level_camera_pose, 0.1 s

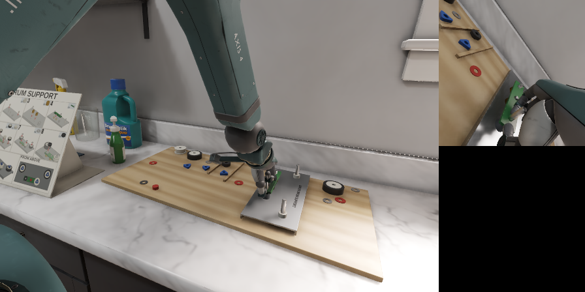R 136 316 542, 21 98 3, 46 -13 88, 8, tips 18 30 107, 18 62 108, 6 45 63. Base. Camera 362, 1 34 94, 100 -3 0
R534579386521598503546487588008t500500500i500500500m500500500 B500500500

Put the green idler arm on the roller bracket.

R534579386521598503546488588000t501506497i501493497
